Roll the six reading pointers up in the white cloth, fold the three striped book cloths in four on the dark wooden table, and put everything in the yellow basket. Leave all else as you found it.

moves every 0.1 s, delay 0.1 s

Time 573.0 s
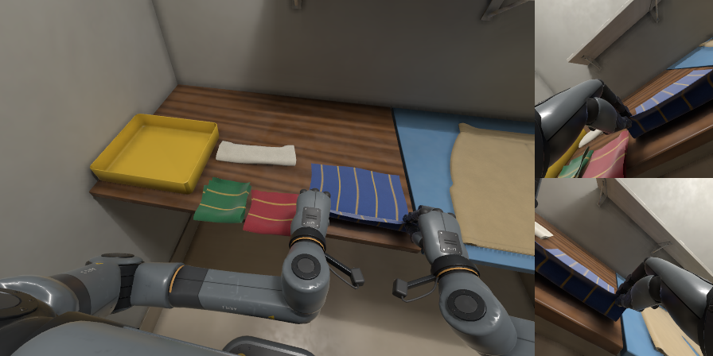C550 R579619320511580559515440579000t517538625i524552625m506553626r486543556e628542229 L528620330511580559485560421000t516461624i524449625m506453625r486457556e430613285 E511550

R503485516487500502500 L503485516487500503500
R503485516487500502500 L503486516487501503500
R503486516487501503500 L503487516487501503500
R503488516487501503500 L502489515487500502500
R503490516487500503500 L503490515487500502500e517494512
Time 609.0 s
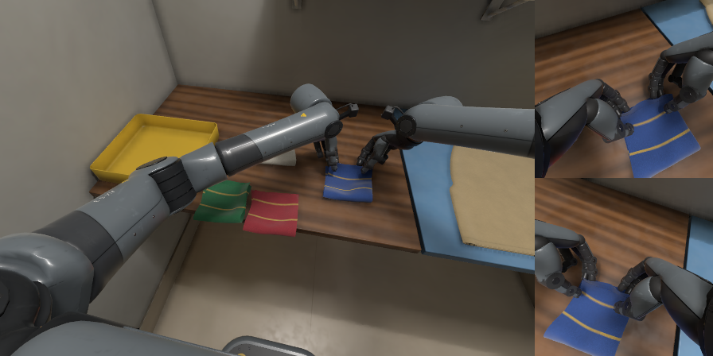C550 R567627368456584469517542589021t517528624i525566624m506565625r487540567e607537282 L545628372530584455483458411021t517472624i525434625m506434625r487460567e454583316 E511550

R500491501t500494500i501506500m500506500 L501491501t500506500i501494500m500494500
R500489502t500495500i500505500m500505500 L501490501t500505500i500495500m500495500
R500492501 L500492501
hold
L500499500
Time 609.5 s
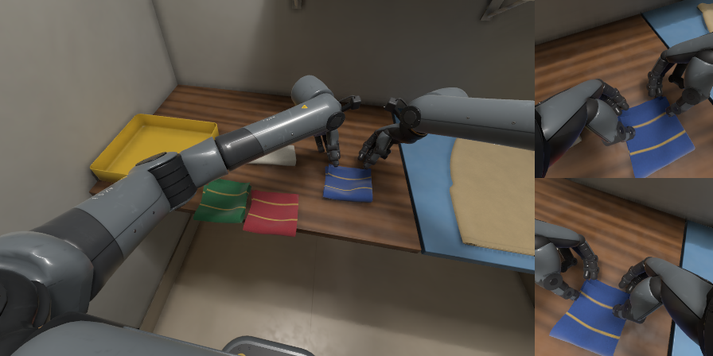C550 R567623369456585469517542589034t517522624i526573624m506572625r487540567e607535281 L545624373530584455483458411035t517479624i526427625m506428625r487460567e454582317 E511550

R500500500
R500499500 Lt500501500m500499500
R501494499501500499500t500497500i500503500m500503500e500493498 L498494499501501501500t500503500i500497500m500497500
R503486497503499497500t500499500i500499500m500500499e502486494 L497485498504502502500t500501500i500499500m500499500
R505482496504499496500t500494500i500505500m500505500 L495480498506502502500t500505500i500495500m500495500
R505482494504498495500t500499500i500501500m500501500 L493482498506501503500t500501500i500499500m500499500e490492504
R506486493504498495500t500494500i501506500m500506500 L491487500505501503500t500506500i501494500m500494500
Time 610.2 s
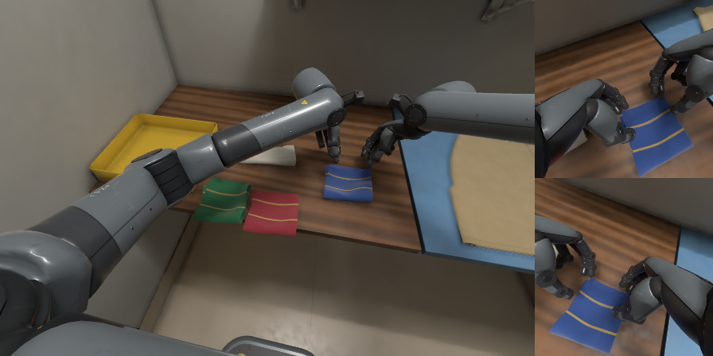C550 R569618368460587472518538591038t516519624i526574625m506574624r487540567e608531278 L544619373527587459482462409039t517481623i526425625m506425625r487460567e452580318 E511550

R506491493505499495500t501500500i500501500m500501500 L489491502505501503500t500501500i500499500m500500499
R507495491507499494500t500494500i501506500m500506500 L485493503505501503500t500506500i501495500m500495500
R507496490508499494500t500499500i500501500m500501500 L481494503506500504500t500501500i500500501m500499500
R507497487508499494500t500494500i501505500m500506500 L478494504506500504500t500506500i501494500m500494500
R507498486508499494500t500495500i500505500m500505500 L476495505505500503500t500501500i500499500m500499500
